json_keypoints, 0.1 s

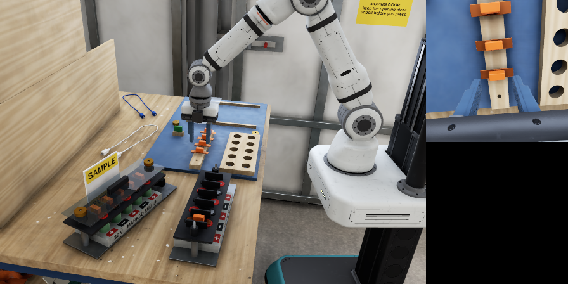R 547 -62 81, 0 0 -100, -98 21 0, 44. Camera 550 1066 667, -4 -88 -47, -100 3 2
{"arm": {"points": [547.4, -61.5, 200.9, 578.5, -68.6, 80.9, 516.0, -55.4, 80.9]}}

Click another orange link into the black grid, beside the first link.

{"arm": {"points": [547.5, -61.5, 190.7, 578.7, -68.3, 70.6, 516.1, -55.7, 70.7]}}
